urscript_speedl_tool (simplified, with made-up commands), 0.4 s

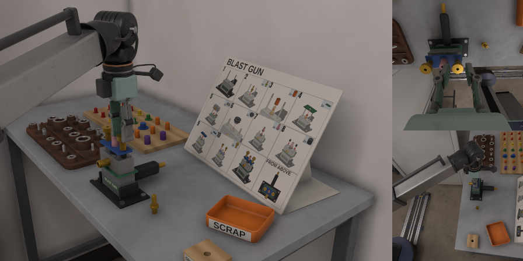R -163 357 873, 0 100 0, 62 0 -79, 35. Camera 522, 0 37 93, 100 -1 0

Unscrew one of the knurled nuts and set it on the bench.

speedl(in_tool([0.000, 0.000, 0.000, 0.00, 0.01, 2.22]), a=5)
rq_move(163)
